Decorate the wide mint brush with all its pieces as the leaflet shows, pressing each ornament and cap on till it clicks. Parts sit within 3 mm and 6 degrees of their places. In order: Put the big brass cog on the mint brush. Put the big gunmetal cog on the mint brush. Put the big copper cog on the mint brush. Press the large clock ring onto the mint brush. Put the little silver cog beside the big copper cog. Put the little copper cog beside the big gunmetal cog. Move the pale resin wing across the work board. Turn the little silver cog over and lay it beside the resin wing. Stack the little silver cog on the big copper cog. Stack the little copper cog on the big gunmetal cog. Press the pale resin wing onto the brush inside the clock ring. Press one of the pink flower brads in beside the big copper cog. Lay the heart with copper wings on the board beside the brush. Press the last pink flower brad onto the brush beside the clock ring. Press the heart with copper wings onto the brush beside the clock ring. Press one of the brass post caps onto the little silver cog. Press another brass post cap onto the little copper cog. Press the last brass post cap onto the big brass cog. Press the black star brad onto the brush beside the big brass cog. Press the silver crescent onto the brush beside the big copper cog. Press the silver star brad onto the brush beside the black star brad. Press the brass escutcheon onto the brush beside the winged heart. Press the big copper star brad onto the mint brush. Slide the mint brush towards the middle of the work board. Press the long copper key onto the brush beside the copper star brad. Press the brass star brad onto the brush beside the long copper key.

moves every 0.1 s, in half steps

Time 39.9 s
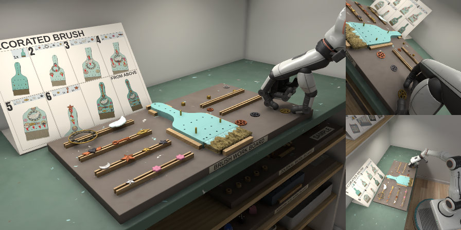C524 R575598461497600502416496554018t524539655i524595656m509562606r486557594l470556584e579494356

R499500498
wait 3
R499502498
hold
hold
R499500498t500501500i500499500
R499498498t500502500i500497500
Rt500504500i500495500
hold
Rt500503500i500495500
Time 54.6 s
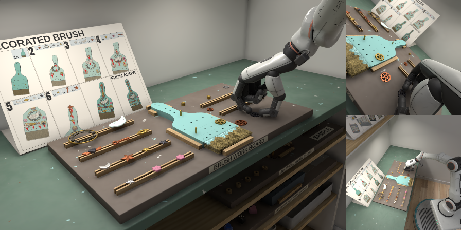C524 R553598457497600502416496554007t525545654i525586656m509561601r486557590l470556581e570489352

Rm500500495r500500496l501501496
Rt500506498i501494498m500500495r500500496
Rt500505498i501495498r500501496l501501497
Rm500500496r500501496l500501497
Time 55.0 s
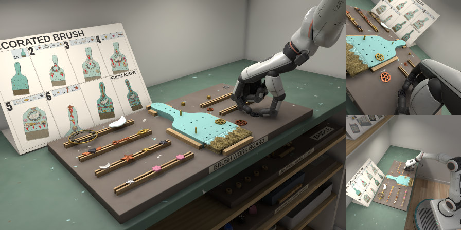C524 R553598457497600502416496554007t524545654i525586657m509561596r486558586l470557577e570489352

R499496498m500500496r500501496l500501497
R499488498m500500496r499501496l500501497
R496480498m500501496r499501497l500501497
R482472495
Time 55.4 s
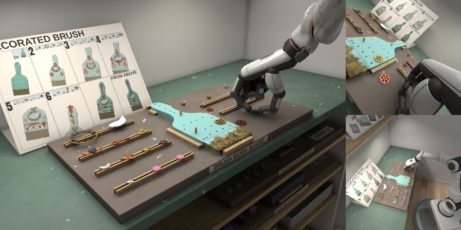C524 R552595457497600502416496554007t524545654i525586657m509562591r486559581l469559573e570488351

R462470494m500502498r500502498l500501498
R437472492
R419476492
R410482489r499501499
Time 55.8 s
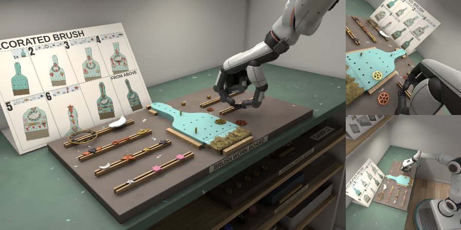C524 R538590456497600502416497554008t524545654i525586657m509563589r486560580l469559572e565486347

R407484488
R407486488t501506498i501494498
R410490489t501507497i501493497
R408492490t501508497i501492497
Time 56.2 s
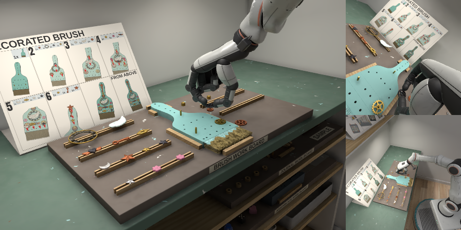C524 R518588454497600501416497554008t525545654i525585657m509563589r485561579l469559572e559485345

R411494490i501493497
R421496491i502492496
R438498491t501509496i502491495
R457502493t501510496i502490495
